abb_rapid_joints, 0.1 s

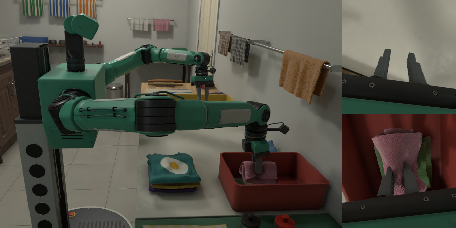R joints 111 45 -118 79 -78 72 31, 721 -356 101, 18 1 -98, -2 -100 -1, 17. L joints 109 46 -102 91 -68 79 -33, 645 232 171, 6 -26 -96, -97 -26 1, 30. Torso joints 503. Base. Camera 315 -1192 610, 11 93 -34, 99 -10 3
T_ROB_R: MoveAbsJ [110.9,44.7,-117.5,78.7,-77.8,71.8,31.3], vmax, fine, tool0;
T_ROB_R: g_MoveTo 16.5;
T_ROB_L: MoveAbsJ [109.3,46.3,-101.7,90.6,-68.1,79.5,-32.5], vmax, fine, tool0;
T_ROB_L: g_MoveTo 30.3;
Set_torso [502.9];
Set_base [0.0,0.0,0.0];

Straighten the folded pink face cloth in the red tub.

T_ROB_R: MoveAbsJ [108.4,40.2,-116.1,69.6,-76.3,72.5,27.1], vmax, fine, tool0;
T_ROB_R: g_MoveTo 10.7;
Set_base [0.0,-0.1,0.0];
